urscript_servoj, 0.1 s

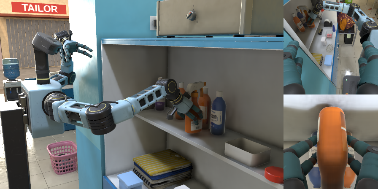R joints 94 79 -78 88 -97 61 100, 602 -479 81, 71 0 -71, -1 100 0, 44, tips 19 -28 130, 19 32 131, -19 31 131, -19 -27 131. L joints 94 44 -19 122 -58 84 -79, 260 66 343, 17 -88 -44, -98 -12 -14, 112, tips 19 66 131, 19 -66 131, -19 -66 131, -19 66 131. Torso joints 935. Camera -166 -1337 426, 49 85 -21, 86 -50 0
servoj([1.6360, 1.3767, -1.3577, 1.5426, -1.6973, 1.0696, 1.7441]) # right
rq_move(155) # right
set_thumb([0.019, -0.028, 0.130]) # right
set_index([0.019, 0.032, 0.131]) # right
set_middle([-0.019, 0.031, 0.131]) # right
set_ring([-0.019, -0.027, 0.131]) # right
servoj([1.6385, 0.7672, -0.3264, 2.1262, -1.0080, 1.4649, -1.3725]) # left
rq_move(0) # left
set_thumb([0.019, 0.066, 0.131]) # left
set_index([0.019, -0.066, 0.131]) # left
set_middle([-0.019, -0.066, 0.131]) # left
set_ring([-0.019, 0.066, 0.131]) # left
set_torso([0.935])

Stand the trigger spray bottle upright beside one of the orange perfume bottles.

servoj([1.6234, 1.3651, -1.3623, 1.6061, -1.7389, 1.0635, 1.8280]) # right
rq_move(188) # right
set_thumb([0.019, -0.008, 0.124]) # right
set_index([0.019, -0.001, 0.119]) # right
set_middle([-0.019, -0.002, 0.119]) # right
set_ring([-0.019, 0.005, 0.118]) # right
servoj([1.6397, 0.7674, -0.3256, 2.1281, -1.0074, 1.4641, -1.3702]) # left
